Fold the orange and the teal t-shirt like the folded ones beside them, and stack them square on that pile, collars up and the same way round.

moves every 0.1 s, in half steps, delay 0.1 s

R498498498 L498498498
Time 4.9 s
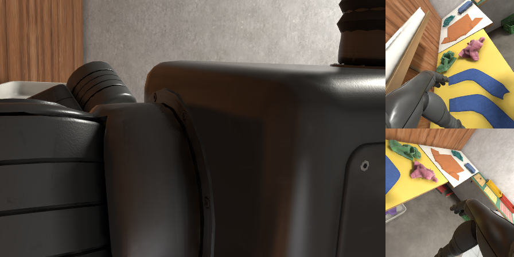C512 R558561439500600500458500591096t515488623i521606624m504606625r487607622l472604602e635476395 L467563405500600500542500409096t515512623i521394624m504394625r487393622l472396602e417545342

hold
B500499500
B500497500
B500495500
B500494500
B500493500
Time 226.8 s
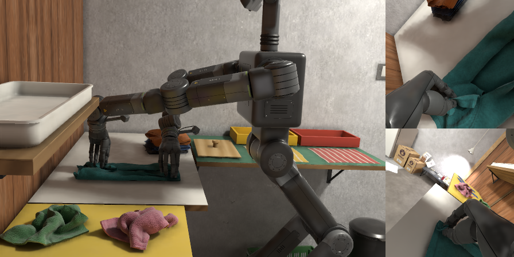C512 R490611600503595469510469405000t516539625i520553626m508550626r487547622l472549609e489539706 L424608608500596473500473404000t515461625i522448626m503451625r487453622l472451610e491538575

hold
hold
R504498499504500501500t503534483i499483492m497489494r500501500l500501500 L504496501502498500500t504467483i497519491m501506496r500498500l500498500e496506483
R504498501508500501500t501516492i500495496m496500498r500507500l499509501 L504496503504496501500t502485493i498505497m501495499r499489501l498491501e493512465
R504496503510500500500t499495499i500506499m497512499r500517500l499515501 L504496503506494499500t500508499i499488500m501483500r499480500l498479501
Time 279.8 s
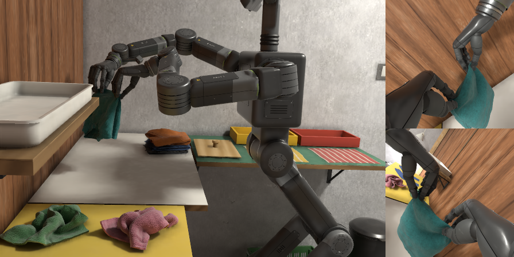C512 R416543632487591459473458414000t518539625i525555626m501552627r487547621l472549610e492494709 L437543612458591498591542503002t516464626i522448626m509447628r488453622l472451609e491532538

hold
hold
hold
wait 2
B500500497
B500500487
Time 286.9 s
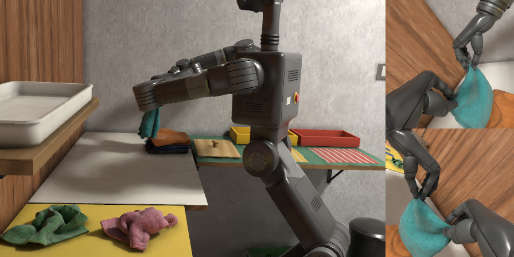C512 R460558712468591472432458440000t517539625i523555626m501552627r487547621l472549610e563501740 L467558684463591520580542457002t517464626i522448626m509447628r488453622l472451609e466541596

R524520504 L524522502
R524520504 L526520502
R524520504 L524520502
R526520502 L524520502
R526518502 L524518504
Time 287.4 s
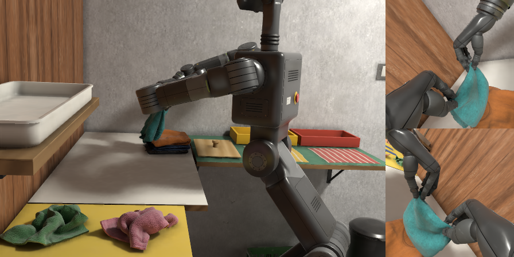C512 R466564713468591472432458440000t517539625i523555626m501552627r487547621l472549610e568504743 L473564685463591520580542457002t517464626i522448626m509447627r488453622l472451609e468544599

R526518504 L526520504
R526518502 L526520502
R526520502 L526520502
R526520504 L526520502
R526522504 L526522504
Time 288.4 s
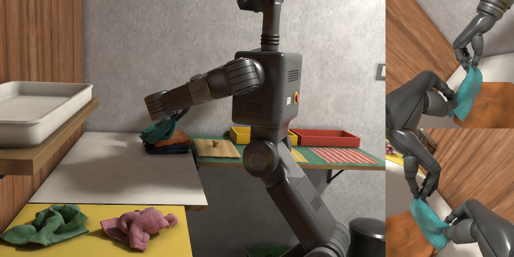C512 R479576717468591472432458440000t517539625i523555626m501552627r487547621l472549610e578510746 L486576689463591520580542457002t517464626i522448626m509447627r488453622l472451609e475551606

R524520502 L524520502
R522520501e518522503 L524520502
R522520501 L522520501
R522520503 L522520503
R518516503 L520518503
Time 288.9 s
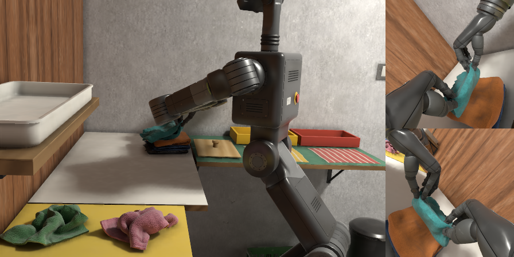C512 R485582718468591472432458440000t517539625i523555626m501552627r487547621l472549610e583514747 L492582690463591520580542457002t517464626i522448626m509447627r488453622l472451609e479554608

R512510500 L512512500
hold
hold
R500498498
hold
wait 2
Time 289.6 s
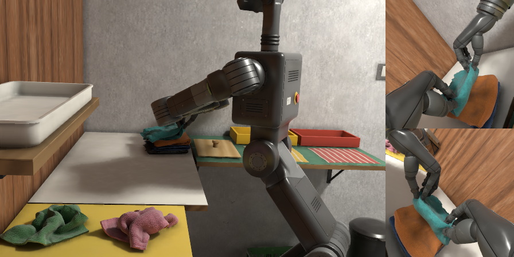C512 R487584719468591472432458440000t517539625i523555626m501552627r487547621l472549610e585516747 L494584691463591520580542457002t517464626i522448626m509447627r488453622l472451609e480556610

L503496496
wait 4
R508506499 L508506501
R514514502 L516514504e517518507
R517518505500498500500 L519518505502500500500e523526506
R517516505 L518518503e524528504
R516516502 L516518502e522526501
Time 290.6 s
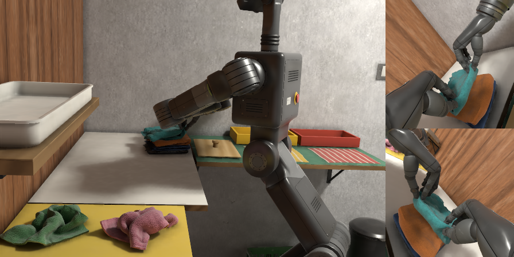C512 R489587720468591472433458440000t517539625i523555626m501552627r487547621l472549610e586517747 L496586692463591520580542457002t517464626i522448626m509447627r488453622l472451609e483559610

R514516500 L514516502e522524501
R512516502 L514516502e522522501
R512514502 L512516502e522522501
R512514502 L512516500e520522499
R510512502 L510514500e520522499
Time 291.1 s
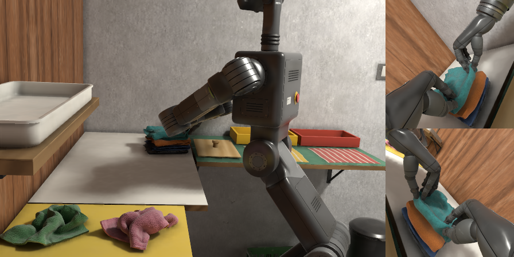C512 R492591721468591472433458439000t517539625i523555626m501552627r487547621l472549610e588519747 L500591693463591520580542457002t517464626i522448626m509447627r488453622l472451609e488565610

R508514501 L508512501e520522499
R508512501 L508512501e518520499
R506506499 L506506499500500500500
hold
hold
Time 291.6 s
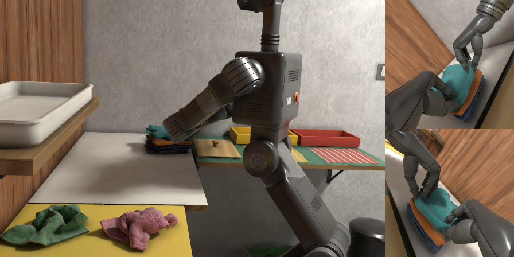C512 R494595722468591472433458439000t517539625i523555626m501552627r487547621l472549610e588521747 L502595694463591520580542457002t517464626i522448626m509447627r488453622l472451609e492570610

hold
hold
hold
R500498498
hold
hold
hold
R500498498
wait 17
Li497522490
Rt502530486i496485493m504491495r500504501l499504500 Lt502469485i498513495m495510494r499496501l499496501
Rt500507496i498501498m503505498r499514501l498513501 Lt499491495i500497499m496497497r500490500l498488501
Rt499486499i499514500m502515499r500526502l499523500 Lt498511499i500484500m497486499r500480500l500477500
Rt498480500i500513499m501518499r500518500 Lt499516499i499483499m499482498r500480500l501478500
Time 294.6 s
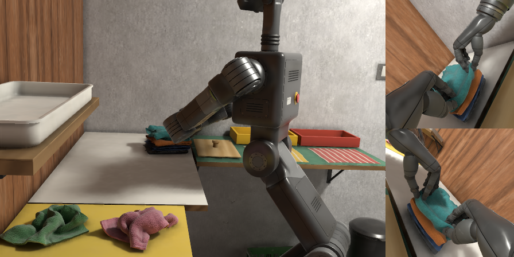C512 R494595722468591472433458439003t517540624i521558626m503556626r487556622l471557610e588521747 L502595694463591520580542457004t516463624i522444627m505444626r487447622l471444610e492570610

Rt498478500i500515499m501516499r501508499l501511499 Lt499519500i499481498m499483499r500486500l502486499
Rt499489500i500507499m501508499r500504498l502506499 Lt500510500i499492499m499492499r500492500
Rt500498500i500503500m500502500 Lt500502500m500498500
Rr500503500 Li500502500
Rl500501500
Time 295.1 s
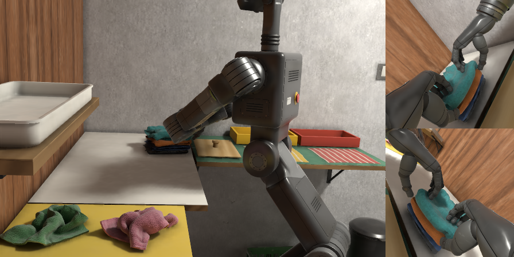C512 R494595722468591472433458439038t515520624i521573625m504573625r487572621l473574609e588521747 L502595694463591520580542457037t515479624i521427625m504427625r487428622l472426609e492570610

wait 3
R502496498 L502498498
hold
hold
R502498498 L502496498
R504496499 L504494499
R506492499 L504492499
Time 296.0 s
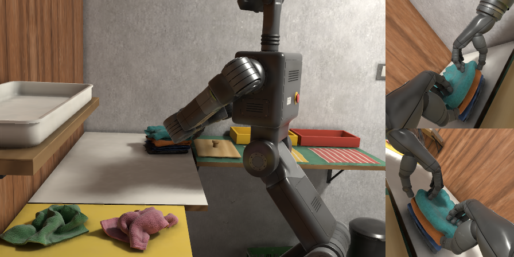C512 R495595722468591472433458439037t515521625i521573625m504573625r487573622l473575609e589521747 L502595694463591520580542457036t515479624i521428625m504427625r487428622l472426609e493570610

R506488499 L506490499
R506486499 L506486499
R504482499 L504482499
R503478496 L502478498
R499472496 L500474498
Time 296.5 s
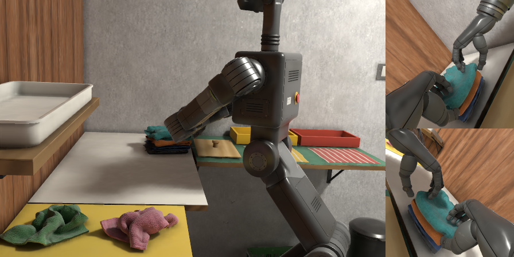C512 R496592722468591472433458439037t515521625i521573625m504573625r487573622l473575609e591520747 L503592694463591520580542457036t515479624i521428625m504427625r487427622l472426609e493569611

R498466498 L498468498
R498460498 L498460498
R500456498 L498454498
R498450498e516492498 L499450496e494476515
R497446495 L497448495
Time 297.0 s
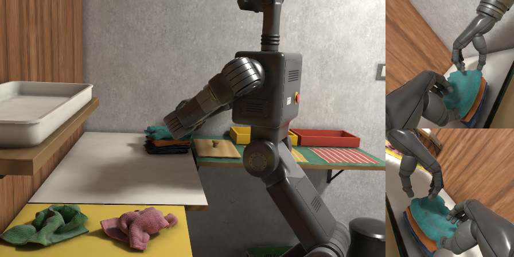C512 R496584722468591472433458439037t515521625i521573625m504573625r487573622l473575609e593516747 L503584694463591520580542457036t515479624i521428625m504427625r487427622l472426609e492567613

R497462495 L496462497
R498482498 L498484498
hold
hold
hold
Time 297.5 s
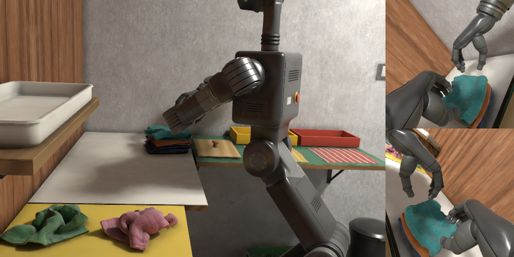C512 R495577722468591472433458439037t515521625i521573625m504573625r487573622l473575609e595515747 L502577694463591520580542457036t515479624i521428625m504427625r487427622l472426609e491563615

R483484504503500494500t500496500i500504500m500504500r500505500l500504500 L484484483499502496500t500505500i500495500m500495500r500494500l500494500e473478494
R466470509507500491500t500490500i500510500m500510500r500510500l500510500 L468470471495506491500t500511500i500489500m500489500r500489500l500489500e444456481
R454462511510500489500t500489500i500511500m500511500r500511500l501508500 L457464463494508489500t500511500i500489500m500489500r500489500l501491500e434446472
R452466509510500487500 L457466463494510489500e440450467
R454468509510500487500l500503500 L459468465494510489500l500497500e447454464
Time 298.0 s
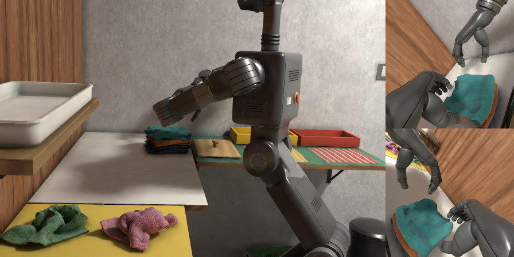C512 R488572724474594476430465437056t515512625i521583625m504582626r487583622l473583609e589511747 L497572689469593519580536453057t515489624i521417625m504417625r487417622l473416609e482557611

R456468510512500490500l499503500e452480495 L458470467492508489500e453466461
R458472510512502490500r500501500 L458474467491508491500
R458476508510502489500l500501500 L458476469493508491500
R455480503510502489500 L456480469494508489500
R455484501510500489500 L452484468492508489500e467476452
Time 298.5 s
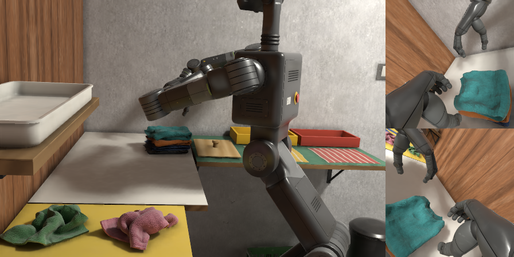C512 R477565727483597485427478435060t515509625i521584625m504584625r487585622l472587609e576504745 L486565681479597515579526445060t515491624i521416625m504416625r487416622l472413609e471549600

R455486501510500489500 L452488470491508491500e465462452
R455488501510502489500 L452488472491506491500e469466453
R456490499509502491500 L454490473492506489500
R458492500509502491500 L452492472492508489500
R456492499509502491500 L450492472491508491500
